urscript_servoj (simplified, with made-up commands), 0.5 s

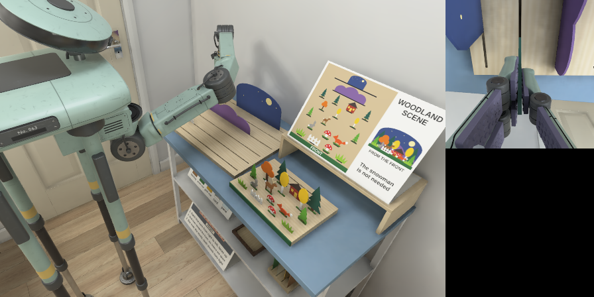R joints 18 111 -89 73 -70 97 -39, 782 205 135, 0 0 -100, -100 -8 0, 2. Torso joints 576. Base. Camera 3 -839 824, 46 62 -63, 81 -59 1
servoj([0.3195, 1.9396, -1.5519, 1.2727, -1.2233, 1.6937, -0.6774])
rq_move(250)
set_torso([0.576])
set_base([0.000, 0.000, 0.0000])

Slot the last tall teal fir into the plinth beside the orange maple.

servoj([0.5042, 1.9854, -1.4784, 1.3471, -1.1848, 1.7414, -0.7523])
rq_move(255)
